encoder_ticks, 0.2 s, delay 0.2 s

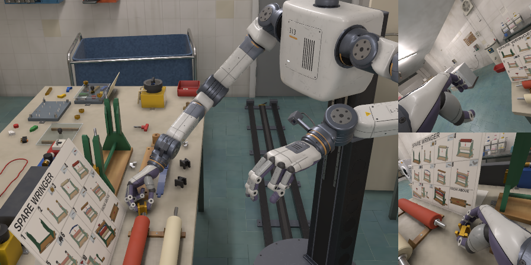R joints 35 21 -55 64 -157 21 -100, 672 -61 20, 21 67 -71, 95 -30 0, 23, tips 15 28 124, 24 66 125, 7 66 125, -10 40 62, -21 40 56. L joints 22 89 -31 116 25 -35 68, 573 440 334, 50 5 -86, -86 -8 -50, 52, tips 15 -13 124, 24 -80 125, 7 -81 125, -10 -40 66, -22 -39 59. Torso joints 781. Base. Camera 1053 1082 882, -41 -79 -45, -88 47 -2
2447,2281,1424,2775,263,2288,912,23,15,28,124,24,66,125,7,66,125,-10,40,62,-21,40,56,2303,3056,1697,3370,2336,1652,2824,52,15,-13,124,24,-80,125,7,-81,125,-10,-40,66,-22,-39,59,781,0,0,2048

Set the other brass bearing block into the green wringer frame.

2448,2289,1426,2794,264,2302,915,8,16,45,119,22,57,123,6,57,122,-9,40,58,-21,40,53,2303,3056,1697,3371,2335,1652,2825,53,15,-13,124,24,-80,125,7,-81,125,-10,-40,66,-21,-39,59,781,0,0,2048
